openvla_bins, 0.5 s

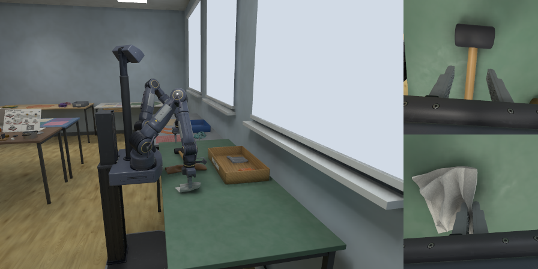R -69 297 1422, 0 96 27, 25 26 -93, 6. L -187 57 2049, 0 97 25, 95 -7 29, 51. Base. Camera 688, 0 -97 -25

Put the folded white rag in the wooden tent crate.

129 84 127 127 129 129 10 128 128 128 128 128 128 119 128 128 128
